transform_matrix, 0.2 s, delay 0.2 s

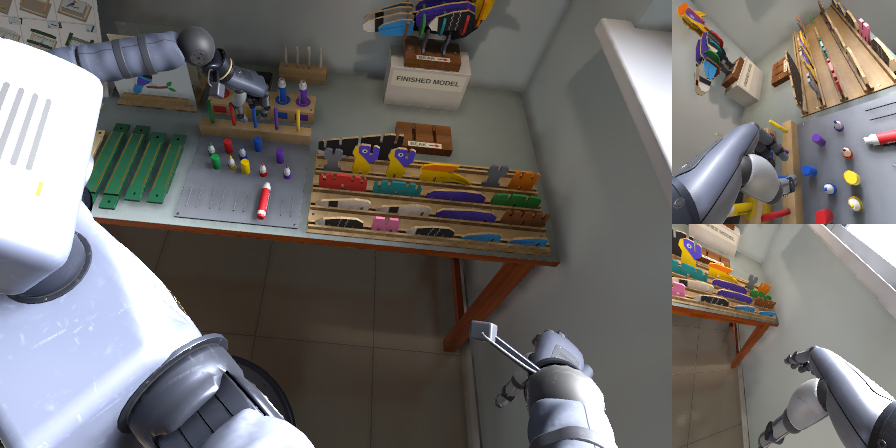R 436 -427 995, 0 0 -100, 100 0 0, 96, tips 15 -12 123, 21 106 124, 4 106 125, -13 107 122, -28 104 102. L 550 343 903, -3 7 -100, -89 45 6, 11, tips 15 -28 124, 15 -66 126, 6 -42 72, -10 -40 66, -21 -39 59. Base. Camera 79 -320 1649, 44 34 -83, 69 -72 6
right matrix: -0.001 1.000 -0.001 0.436 1.000 0.001 0.001 -0.427 0.001 -0.001 -1.000 0.995; gripper: 0.096; thumb: 0.015 -0.012 0.123; index: 0.021 0.106 0.124; middle: 0.004 0.106 0.125; ring: -0.013 0.107 0.122; little: -0.028 0.104 0.102
left matrix: -0.456 -0.890 -0.028 0.550 -0.889 0.453 0.072 0.343 -0.051 0.058 -0.997 0.903; gripper: 0.011; thumb: 0.015 -0.028 0.124; index: 0.015 -0.066 0.126; middle: 0.006 -0.042 0.072; ring: -0.010 -0.040 0.066; little: -0.021 -0.039 0.059
base: 0.000 0.000 0.000

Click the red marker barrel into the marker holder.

right matrix: -0.001 1.000 0.000 0.436 1.000 0.001 0.001 -0.427 0.001 0.000 -1.000 0.994
left matrix: -0.675 -0.736 -0.048 0.509 -0.737 0.672 0.072 0.269 -0.021 0.084 -0.996 0.855; thumb: 0.015 -0.027 0.124; index: 0.015 -0.065 0.126; middle: 0.006 -0.043 0.074; ring: -0.010 -0.041 0.065; little: -0.021 -0.039 0.060
